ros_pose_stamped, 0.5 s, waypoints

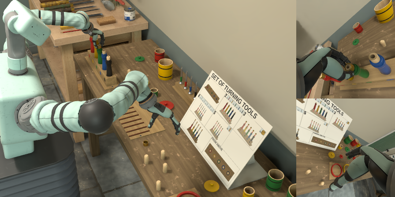R 463 -323 265, 0 0 -100, 78 -63 0, 81, tips 13 -10 103, 18 89 104, 3 90 105. L 499 547 167, 0 0 -100, -90 -43 0, 18, tips 13 -23 104, 20 -55 106, 5 -54 106. Base. Camera -11 -1264 1146, 33 74 -58, 91 -40 0
right_pose: {position: {x: 0.4630, y: -0.3227, z: 0.2651}, orientation: {x: -0.903, y: -0.430, z: 0.000, w: 0.001}}
right_gripper: {position: 0.0806}
right_thumb: {thumb_x: 0.0126, thumb_y: -0.0104, thumb_z: 0.1033}
right_index: {index_x: 0.0178, index_y: 0.0890, index_z: 0.1043}
right_middle: {middle_x: 0.0034, middle_y: 0.0896, middle_z: 0.1053}
left_pose: {position: {x: 0.4988, y: 0.5465, z: 0.1668}, orientation: {x: -0.846, y: 0.534, z: -0.001, w: 0.001}}
left_gripper: {position: 0.0183}
left_thumb: {thumb_x: 0.0128, thumb_y: -0.0235, thumb_z: 0.1044}
left_index: {index_x: 0.0201, index_y: -0.0552, index_z: 0.1056}
left_middle: {middle_x: 0.0051, middle_y: -0.0536, middle_z: 0.1056}
base: {forward: 0.0000, left: 0.0000, turn_left: 0.000}

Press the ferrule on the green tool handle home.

right_pose: {position: {x: 0.4629, y: -0.3229, z: 0.2650}, orientation: {x: -0.903, y: -0.430, z: 0.000, w: 0.002}}
right_thumb: {thumb_x: 0.0126, thumb_y: -0.0103, thumb_z: 0.1033}
left_pose: {position: {x: 0.4987, y: 0.5469, z: 0.1570}, orientation: {x: -0.846, y: 0.534, z: -0.001, w: 0.001}}
left_gripper: {position: 0.0000}
left_thumb: {thumb_x: 0.0158, thumb_y: -0.0487, thumb_z: 0.0945}
left_index: {index_x: 0.0179, index_y: -0.0417, index_z: 0.1004}
left_middle: {middle_x: 0.0043, middle_y: -0.0417, middle_z: 0.0995}
base: {forward: -0.0001, left: -0.0001, turn_left: 0.000}
